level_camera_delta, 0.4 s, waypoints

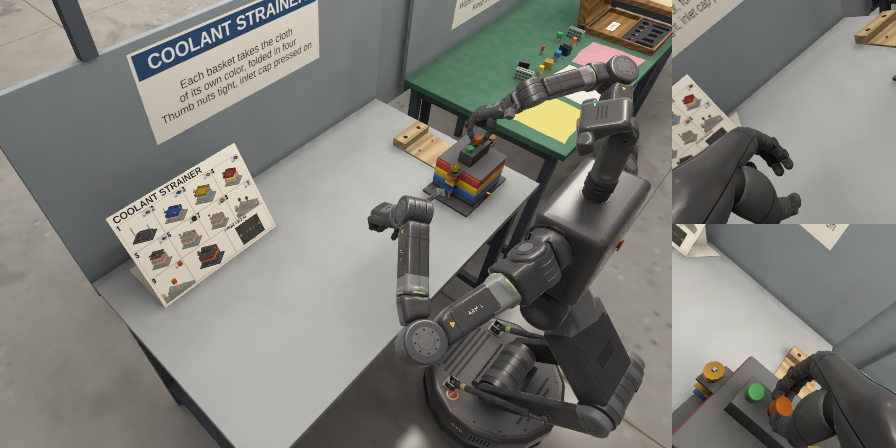R 453 975 1221, -4 100 -5, -82 -1 57, 14, tips 15 31 124, 24 58 126, 7 62 125, -10 43 56, -22 41 51. L 148 1026 875, 7 100 6, 60 0 -80, 28, tips 15 -25 124, 24 -68 125, 6 -69 125, -10 -40 66, -22 -39 59. Base. Camera 1188, 0 75 66, 100 0 0

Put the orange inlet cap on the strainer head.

R501505500500500500487t503521493i498488496m499490496r500499501l500500500 L499500500500500500501t500501500i500501500m500501500r500500500l501500499 B500500500
